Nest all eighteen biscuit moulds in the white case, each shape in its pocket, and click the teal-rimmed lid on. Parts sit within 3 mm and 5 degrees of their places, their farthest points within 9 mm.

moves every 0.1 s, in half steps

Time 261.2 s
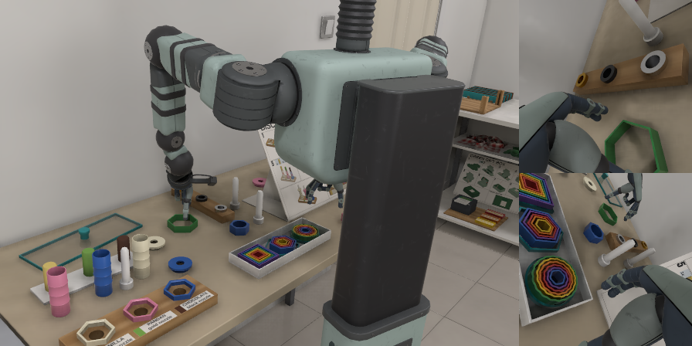C522 R554645567499600500403499522073t513497604i520581605m505582605r491533555e615542588 L455654565500600500511500401081t512509604i520413605m505412605r492466555e452539522

L487534494
L495530497
L499524498
L501516498
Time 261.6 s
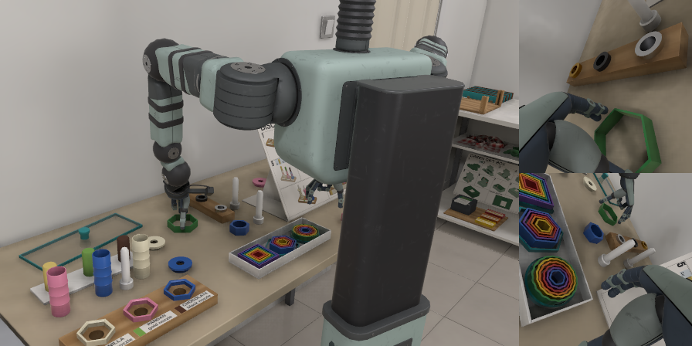C522 R554645567500600500403500522073t513497604i520581605m505582605r491533555e615542588 L453661565500600500513500401081t512509604i520413605m505412605r492466555e452545523

hold
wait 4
L499500498
hold
hold
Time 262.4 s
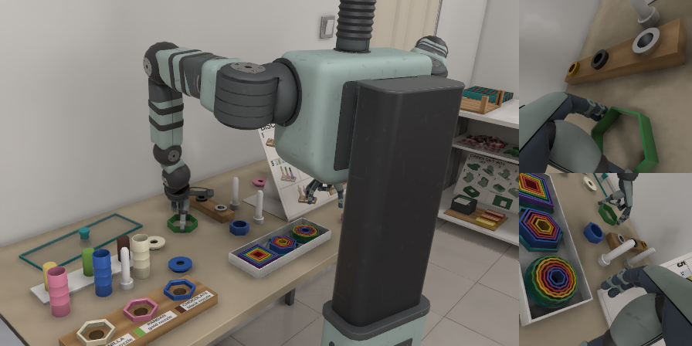C522 R554645567500600500403499522073t513497604i520581605m505582605r491533555e615542588 L453662565500600500513500401081t512509604i520413605m505412605r492466555e452547523

L499498498
hold
Lt500495501i500501500m500501500
Lt500492501i500504500m500505500
Li500503500
Lt500495500i500500499m500505500
